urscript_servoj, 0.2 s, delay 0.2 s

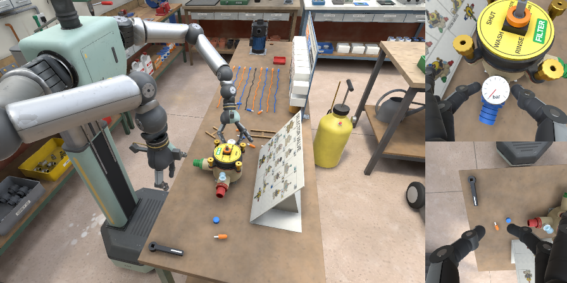R joints 112 59 -109 121 -84 9 60, 453 -300 288, 1 0 -100, -1 100 0, 32, tips 0 -26 145, 23 98 133, 0 24 147, -23 103 129. L joints 76 45 -105 91 -31 11 147, 582 102 119, 16 -62 -77, -97 -23 -3, 45, tips 0 32 145, 23 -90 139, 0 -31 147, -23 -91 138. Torso joints 820. Base. Camera 723 -735 857, -20 73 -65, 97 23 -5
servoj([1.9611, 1.0258, -1.9082, 2.1034, -1.4605, 0.1615, 1.0428]) # right
rq_move(190) # right
set_thumb([0.000, -0.026, 0.145]) # right
set_index([0.023, 0.098, 0.133]) # right
set_middle([0.000, 0.024, 0.147]) # right
set_ring([-0.023, 0.103, 0.129]) # right
servoj([1.3293, 0.7852, -1.8275, 1.5840, -0.5427, 0.1839, 2.5730]) # left
rq_move(164) # left
set_thumb([0.000, 0.032, 0.145]) # left
set_index([0.023, -0.090, 0.139]) # left
set_middle([0.000, -0.031, 0.147]) # left
set_ring([-0.023, -0.091, 0.138]) # left
set_torso([0.820])
set_base([0.000, 0.000, 0.0000])

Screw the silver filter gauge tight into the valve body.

servoj([1.9612, 1.0245, -1.9083, 2.1000, -1.4609, 0.1624, 1.0402]) # right
set_thumb([0.000, -0.025, 0.145]) # right
set_index([0.023, 0.103, 0.129]) # right
set_ring([-0.023, 0.102, 0.129]) # right
servoj([0.9793, 0.9456, -1.7113, 1.8098, 0.0224, -0.1767, 2.6866]) # left
rq_move(161) # left
set_index([0.023, -0.099, 0.132]) # left
set_ring([-0.023, -0.102, 0.130]) # left
set_base([0.000, 0.000, 0.0001])
